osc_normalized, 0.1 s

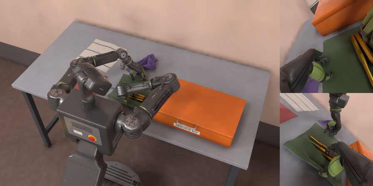R 399 -14 38, 5 1 -100, 100 2 5, 63, tips 15 7 124, 21 85 125, 4 84 125, -13 84 121, -28 84 109. L 591 20 17, -7 2 -100, -34 94 5, 35, tips 15 -21 125, 21 -72 125, 4 -71 126, -12 -72 121, -28 -75 109. Base. Camera -780 -661 1562, 61 29 -74, 41 -91 -2

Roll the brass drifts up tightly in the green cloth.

[-0.004, 0.000, 0.024, -0.002, 0.010, 0.000, -0.26, 0.000, 0.000, 0.000, 0.000, 0.000, 0.000, 0.000, 0.000, 0.000, 0.000, 0.000, 0.000, 0.000, 0.000, 0.000, 0.000, 0.000, 0.000, 0.000, 0.000, 0.000, 0.20, 0.000, 0.000, 0.000, 0.000, 0.000, 0.000, 0.000, 0.000, 0.000, 0.000, 0.000, 0.000, 0.000, 0.000, 0.000, 0.000, 0.000, 0.000]
